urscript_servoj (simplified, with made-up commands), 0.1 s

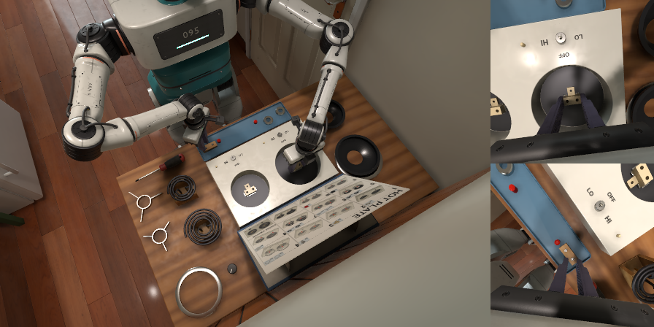R joints 96 25 -119 129 -103 66 -120, 287 -87 828, 0 0 -100, 71 -70 0, 20. L joints 82 32 -98 80 86 -77 49, 526 181 819, 0 0 -100, -1 100 0, 41. Torso joints 366. Base. Camera 789 -158 1809, -34 16 -93, 47 88 -1
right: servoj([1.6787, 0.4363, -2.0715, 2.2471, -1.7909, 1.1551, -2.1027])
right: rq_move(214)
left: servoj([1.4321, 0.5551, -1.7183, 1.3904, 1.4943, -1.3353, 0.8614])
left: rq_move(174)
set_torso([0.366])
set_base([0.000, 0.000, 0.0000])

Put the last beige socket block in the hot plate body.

right: servoj([1.6672, 0.4308, -2.0781, 2.2366, -1.8030, 1.1503, -2.1025])
left: servoj([1.4299, 0.5559, -1.7184, 1.3911, 1.4948, -1.3322, 0.8605])
left: rq_move(185)
set_base([0.000, 0.000, -0.0002])
